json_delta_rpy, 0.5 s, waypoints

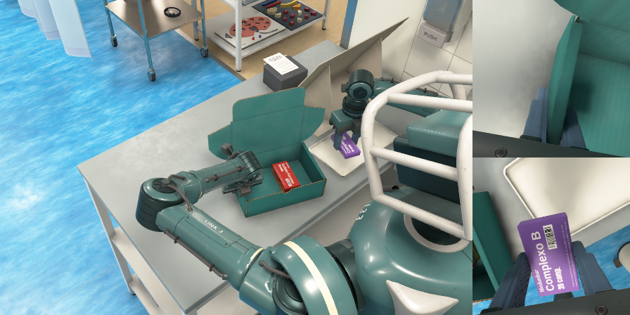R 481 -209 981, 1 0 -100, -8 -100 0, 47. L 532 113 886, 42 -5 -91, -11 -99 0, 9. Base. Camera -200 449 1888, 62 -28 -73, -42 -91 -1

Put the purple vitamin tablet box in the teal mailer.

{"right": {"position": {"x": 18.2, "y": 155.4, "z": -15.6}, "rotation": {"roll": -0.1, "pitch": 0.4, "yaw": 0.0}, "grip": 0.37}, "left": {"position": {"x": 1.3, "y": 1.2, "z": -1.8}, "rotation": {"roll": -0.3, "pitch": -0.4, "yaw": 0.1}, "grip": 0.04}, "base": {"forward": 0.1, "left": 0.1, "turn_left": 0.0}}
